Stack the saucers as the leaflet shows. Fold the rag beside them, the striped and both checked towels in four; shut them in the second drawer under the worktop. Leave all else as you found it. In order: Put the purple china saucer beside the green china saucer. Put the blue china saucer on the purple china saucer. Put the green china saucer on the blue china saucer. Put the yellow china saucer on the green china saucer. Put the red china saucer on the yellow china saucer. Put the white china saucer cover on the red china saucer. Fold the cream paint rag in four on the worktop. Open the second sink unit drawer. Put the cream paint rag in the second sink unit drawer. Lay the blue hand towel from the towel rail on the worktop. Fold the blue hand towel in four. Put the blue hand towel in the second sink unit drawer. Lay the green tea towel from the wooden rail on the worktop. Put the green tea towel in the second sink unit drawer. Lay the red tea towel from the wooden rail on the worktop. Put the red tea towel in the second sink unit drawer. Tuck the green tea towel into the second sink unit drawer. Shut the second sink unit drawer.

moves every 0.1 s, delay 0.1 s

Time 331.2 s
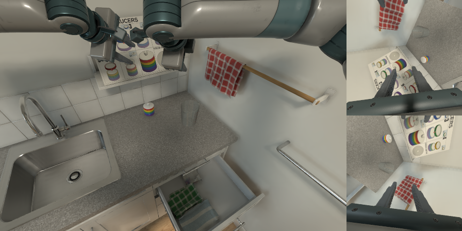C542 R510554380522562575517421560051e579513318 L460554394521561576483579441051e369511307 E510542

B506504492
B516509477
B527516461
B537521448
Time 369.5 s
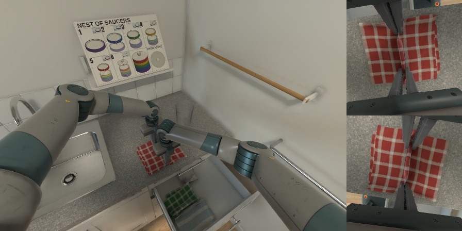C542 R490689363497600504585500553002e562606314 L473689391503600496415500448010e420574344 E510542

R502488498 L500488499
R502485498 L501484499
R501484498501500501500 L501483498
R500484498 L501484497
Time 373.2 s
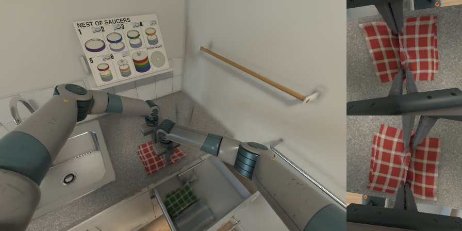C542 R490688363497600505585500553002e563607313 L473688390503600496415500447010e420573344 E510542

hold
L501500499
L501501499
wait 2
L500501498500500500510
L500501498500500500506
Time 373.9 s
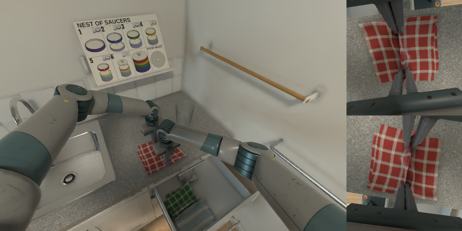C542 R490688363497600505585500553002e563607313 L473688391503600496415500447020e420574344 E510542

L500500498500500500504
hold
L500500498500500500508
L500501498
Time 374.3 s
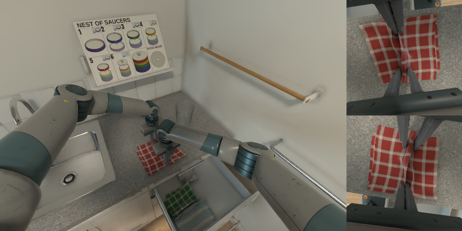C542 R490688363497600505585500553002e563607313 L473688390503600496415500447032e420574344 E510542

L500501499500500500508
hold
L500501498500501500509
hold
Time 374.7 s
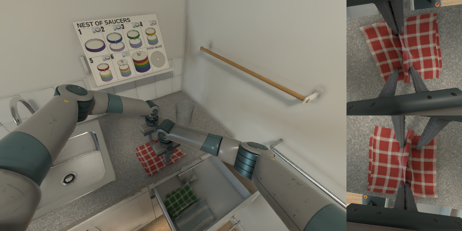C542 R490688363497600505585500553002e563607313 L473688391503600496415500447048e420574344 E510542

L500501498500500500508
hold
hold
hold
L500501498501500500508
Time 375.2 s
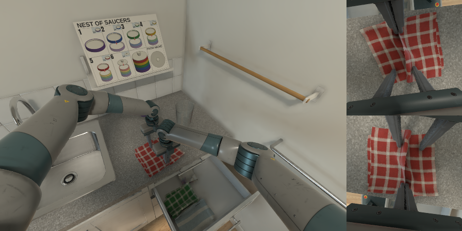C542 R490688363497600505585500553002e563607313 L473688391503600496415500447056e420574344 E510542

hold
hold
hold
hold
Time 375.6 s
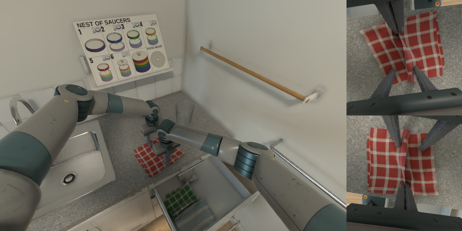C542 R490688363497600505585500553002e563607313 L474688391502600496415500447064e420574344 E510542

hold
L499498498500501499500
L499496498
L497495497499501500500
L496494495
L494495493
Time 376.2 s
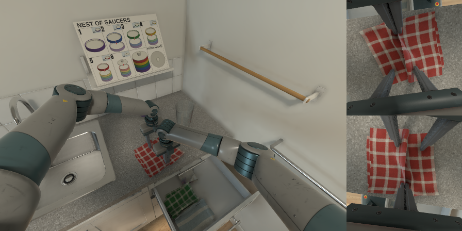C542 R490688363497600505585500553002e563607313 L473688390503600496415500448064e419573343 E510542

L492496492
L492499492
L493502493
L495503495
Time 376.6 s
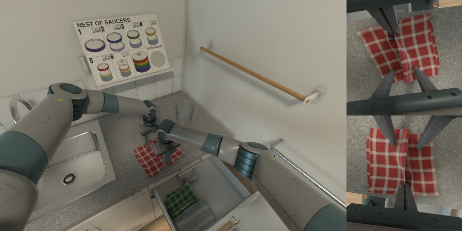C542 R490688363497600505585500553002e563607313 L470687388503600495415500448064e415572343 E510542

L497504497
hold
hold
hold
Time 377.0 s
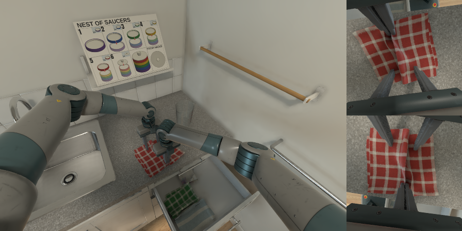C542 R490688363497600505585500553002e563607313 L469688387503600495415500448064e415573343 E510542

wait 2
L501501498
L501502498
L501503498
L501503498
hold
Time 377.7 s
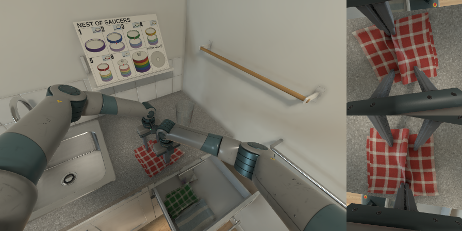C542 R490688363497600505585500553002e563607313 L469689388503600495415500448064e415573343 E510542

L502502499500500499508
L503502500
L504502501500500500508
L506502501500500500500
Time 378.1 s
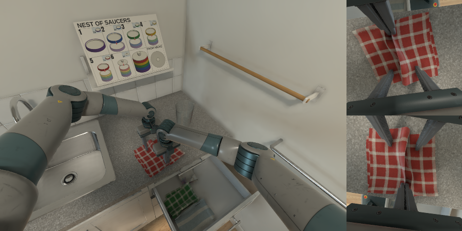C542 R490688363497600505585500553002e563607313 L470689388503600495415500448080e416574343 E510542

L506502501500500500508
L507501501
L507502501500500500508
L507502501
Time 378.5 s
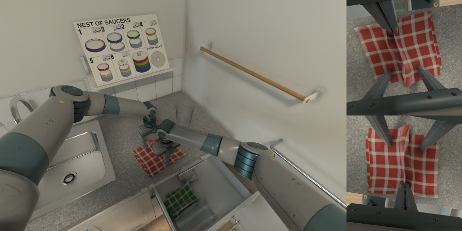C542 R490688363497600505585500553002e563607313 L471689389503600495415500448096e418574343 E510542

L506501501500500500508
L506501501
L506502501500501500508
L506502501
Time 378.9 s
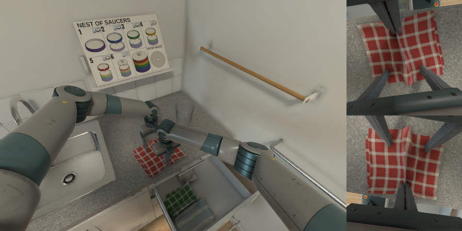C542 R490688363497600505585500553002e563607313 L473689390503600495415500447112e419575343 E510542

L507502501500500500508
L507502501
L507502501500500500508
L506502501
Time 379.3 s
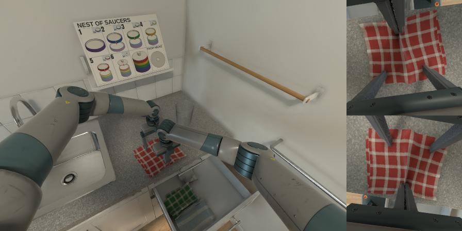C542 R490688363497600505585500553002e563607313 L475689391503600495415500448127e422575344 E510542

L505502500
hold
hold
hold
